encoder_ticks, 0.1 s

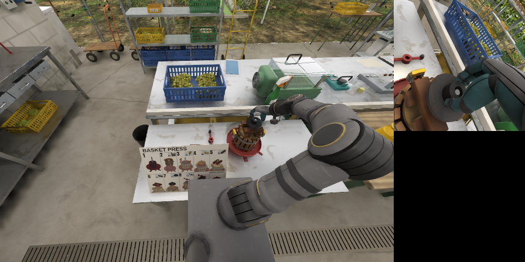R joints 77 25 46 106 25 44 -82, 451 -173 270, -1 3 -100, 86 51 1, 29, tips 12 18 104, 18 59 106, 3 60 105. Torso joints 586. Base. Camera 12 155 807, 58 -2 -82, -4 -100 0
2925,2333,2570,3249,2327,2554,1114,29,12,18,104,18,59,106,3,60,105,586,0,0,2048

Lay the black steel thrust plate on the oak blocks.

2920,2355,2564,3261,2323,2525,1099,15,15,42,97,17,43,101,4,50,102,586,0,0,2048
